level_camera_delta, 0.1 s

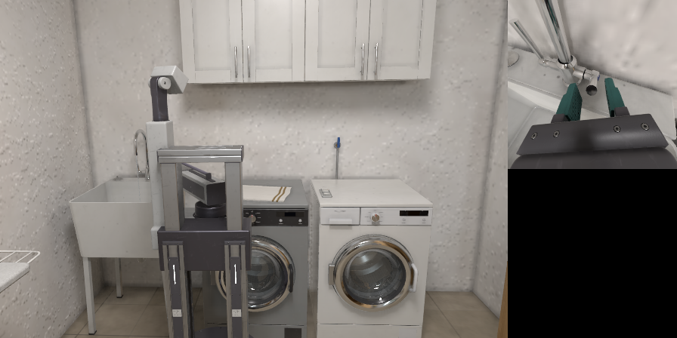R -669 506 2441, -23 41 88, 92 -21 34, 40. Base. Camera 1461, 0 21 98, 100 2 0

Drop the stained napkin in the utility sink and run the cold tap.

R503500492500500500500 B500500500
